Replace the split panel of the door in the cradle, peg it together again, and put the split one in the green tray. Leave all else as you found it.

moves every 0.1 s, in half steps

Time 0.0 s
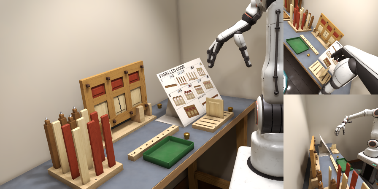C518 R593579559501600500409501541136t521485675i530648677m506649678r482650673l460647646e596504452

R498500499
B500496500
B498485500
B496470500
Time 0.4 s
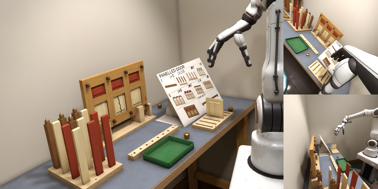C518 R594579562501600500409501541136t521485675i530648677m506649678r482650673l460647646e598504454

B495456500
R504500505 B494447500
B494443500
B494442501
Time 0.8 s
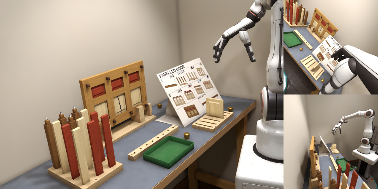C518 R607579583501600500409501541136t521484675i530648677m506649678r482650673l460647646e609504472

B494446501
B495453500
B496465500
B498479500
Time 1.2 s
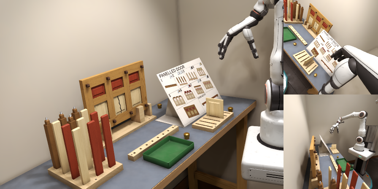C518 R616580599500600499409500541136t521484675i530648677m506649678r482650673l460647646e620504490

hold
hold
hold
hold
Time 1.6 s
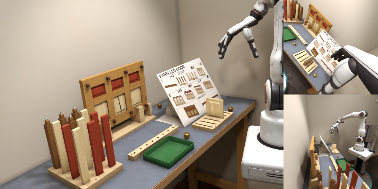C518 R616579599500600500409501541136t521484675i530648677m506649678r482650673l460647646e620504492

hold
hold
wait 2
Ri499500500m500496500
Ri497500500m500472496r500482502l500495503
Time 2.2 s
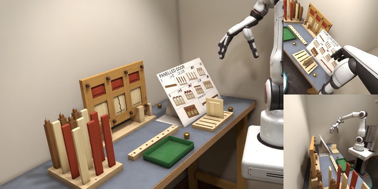C518 R616579600500600500409501541136t521484675i530648677m506649678r482650673l460647646e620504492

Ri494500500m501433475r500445491l503462510
Ri493500499m502423441r502414454l509421491
Rm503448437r504430429l510417449
Rm502481457r502470439l505452434
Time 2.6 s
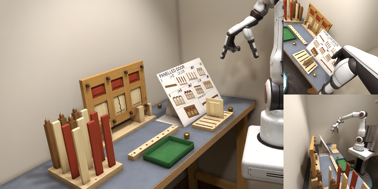C518 R616579600501600500409501541099t521484675i522644678m508565623r484561628l469565634e620504492

Rm501497484r501495471l501491455
Rm500500495r501500493l499503482
Rt500501500i500501500m500500498r501500494l501501493
R491500495500502500500t500506501i500495500
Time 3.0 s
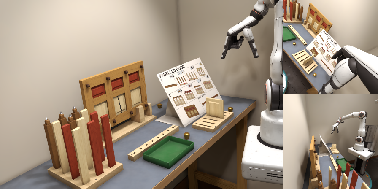C518 R616579600500600500409500541097t522485675i522643678m509562606r486557598l469556587e620504492

R476498492500506500500t500511501i500490500
R451496482500514500500t500515501i500488500
R425496472500522500500t500513501i500489500
R401496464502528501500t500513500i500488500
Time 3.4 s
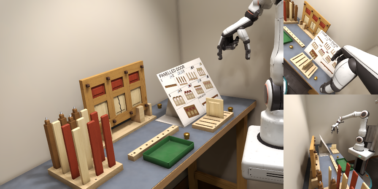C518 R607579596500600499413501550074t522500677i522630678m509562606r486557594l470555585e618504484

R385496459500532503500t500512500i500489500
R382496456500534503500t500510500i500489500
R388496458502534504500t500511500i500488495
R395494462502530504500t500510499i499488489
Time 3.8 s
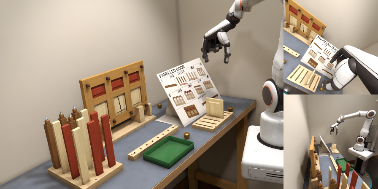C518 R582579588500600499429501570053t522514677i522614677m509562606r486557594l470555585e619505467

R406494465502528504500t500509495i501488481
R409496467502526504500t500509489i502490484
R409496467502526504500t501509483i502490490
R412496470500526503500t500505488i501490497
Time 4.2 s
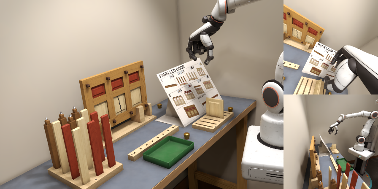C518 R564578582498600500442499582033t522526669i523600658m509562606r486557594l470555585e627507462

R411496468500526503500t501505489i501494499
R411498468500526503500t501508494i500495500
R411498468500526503500t502510496i501496500
R408498469500526503500t501509499
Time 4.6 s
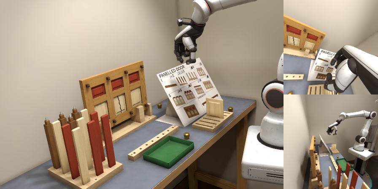C518 R542577574497600501462498592018t524537655i524591657m509562605r486557594l470555585e631506468

R396496464499530504500
R387498460499534504500t500502500i500499500
R379500454501538508500t500501500
R382502453503538512500t500502500
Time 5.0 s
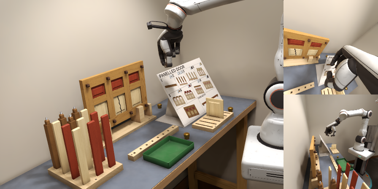C518 R521577567495600502483497598012t524542655i525589657m509562605r486557594l470555585e621504481

R384504450505538519500t500499500i500499500
R388510448506538525500t500502499i500496499m500500498r500500498l500500498
R389512444508540529500t500502500i499499500m500501500r500500499l501500500
R395516443510540533500t501503499i500498499l500500499
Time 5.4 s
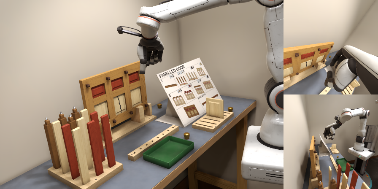C518 R491578555480597512517491598010t524544654i525587656m509562604r486557593l470555584e603505487

R395518439512540540500t500501500i500501500m500500501l500500501
R395522436514542544500m500500501
R395524433517544546500
R396528435518542545500
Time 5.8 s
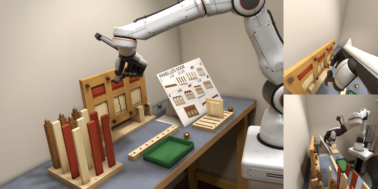C518 R467582542459585534550491586009t524545654i525588656m509562605r486557593l470555584e582512485

R403526442518538542500
R414522454515534539500
R426516475509526530500
R440510502506514518500
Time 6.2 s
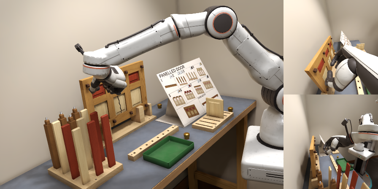C518 R446586532450567555572498569009t524545654i525588656m509562605r486557593l470555584e558527479

R462502519
R480500520500500503500
R493496515
hold
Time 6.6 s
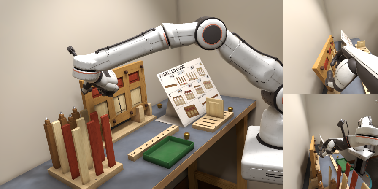C518 R440586535449564557574499567009t524545654i525588656m509562605r486557593l470555584e553532479

hold
hold
hold
R503498502
R505496504
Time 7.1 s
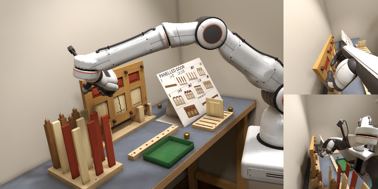C518 R440586535449564557574499567009t524545654i525588656m509562605r486557593l470555584e553532480

hold
hold
hold
R498496503499500502500
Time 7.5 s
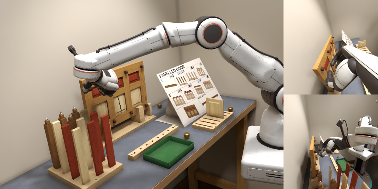C518 R440586535449564557574499567009t524545654i525588656m509562605r486557593l470555584e553532480

R491496505499498502500t500502500i500498500
R484496508i500498499m500500499l500500499
R480496510499498502500i500498500m500500501l501500500
R479494511t500502499i500498499m500500499
